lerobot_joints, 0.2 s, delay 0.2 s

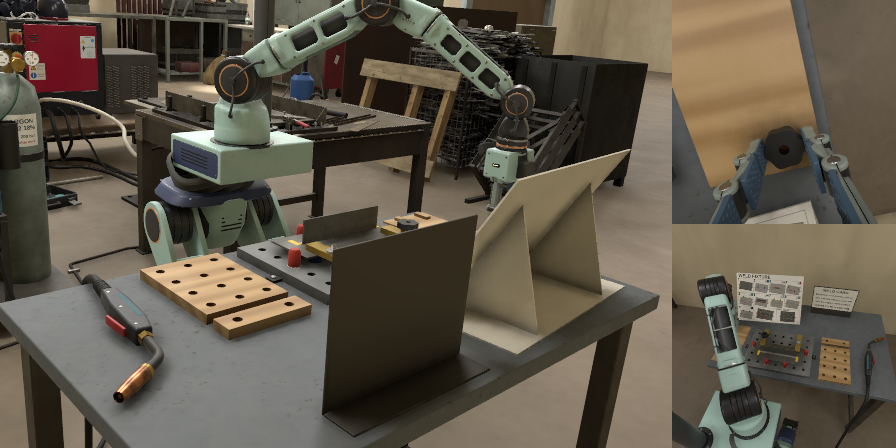R joints -30 54 -1 71 1 55 28, 564 308 39, 0 0 -100, -2 100 0, 40. Torso joints 312. Base. Camera 1360 -931 488, -69 65 -31, 67 74 7
{"j1.pos": -30.3, "j2.pos": 53.8, "j3.pos": -0.7, "j4.pos": 71.4, "j5.pos": 0.7, "j6.pos": 54.9, "j7.pos": 28.3, "grip.pos": 29, "t1.pos": 312.5, "forward.pos": 0.0, "left.pos": 0.0, "turn_left.pos": 0.0}

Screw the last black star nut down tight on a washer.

{"j1.pos": -24.4, "j2.pos": 46.0, "j3.pos": 6.2, "j4.pos": 74.6, "j5.pos": -5.1, "j6.pos": 59.6, "j7.pos": 0.9, "grip.pos": 22, "t1.pos": 312.5, "forward.pos": 0.2, "left.pos": -0.2, "turn_left.pos": 0.0}
